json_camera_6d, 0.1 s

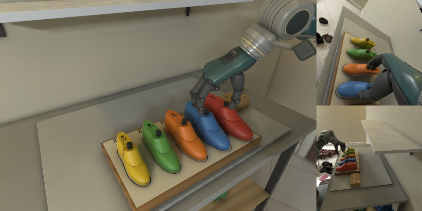R 141 1 469, 2 79 62, -99 8 -7, 64, tips 15 7 125, 24 87 126, 6 86 125, -10 40 65, -21 39 59. Base. Camera 1226, -1 -84 -54
{"arm": {"position": [0.141, 0.001, 0.469], "rotation": [0.108, 0.611, -0.784, -0.994, 0.083, -0.072], "gripper": 0.064, "thumb": [0.015, 0.007, 0.125], "index": [0.024, 0.087, 0.126], "middle": [0.006, 0.086, 0.125], "ring": [-0.010, 0.040, 0.065], "little": [-0.021, 0.039, 0.059]}, "base": [0.000, 0.000, 0.000]}

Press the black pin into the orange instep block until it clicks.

{"arm": {"position": [0.154, 0.021, 0.489], "rotation": [0.304, 0.614, -0.729, -0.952, 0.183, -0.244], "gripper": 0.067, "thumb": [0.015, 0.005, 0.125], "index": [0.023, 0.088, 0.126], "middle": [0.006, 0.088, 0.125], "ring": [-0.010, 0.040, 0.066], "little": [-0.021, 0.039, 0.060]}, "base": [0.000, 0.000, 0.000]}
